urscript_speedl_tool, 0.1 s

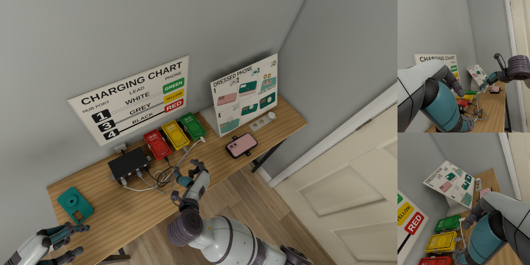R 17 763 295, -45 51 74, 88 8 48, 30, tips 21 23 153, 22 93 155, 9 54 92. L -279 691 33, 63 71 32, -25 58 -78, 30, tips 21 -23 153, 22 -93 155, 9 -54 93. Base. Camera 926, 8 86 51, 100 -9 0

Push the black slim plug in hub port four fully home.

halt
